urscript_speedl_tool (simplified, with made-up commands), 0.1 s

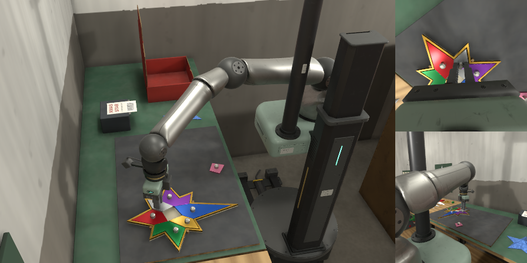R -118 923 787, 0 100 -1, 20 1 98, 14. Base. Camera 960, 0 63 78, 100 -1 0

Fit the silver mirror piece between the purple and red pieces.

speedl(in_tool([0.000, 0.000, 0.000, 0.00, 0.00, 0.00]), a=5)
rq_move(255)
set_base([0.000, 0.000, 0.00])
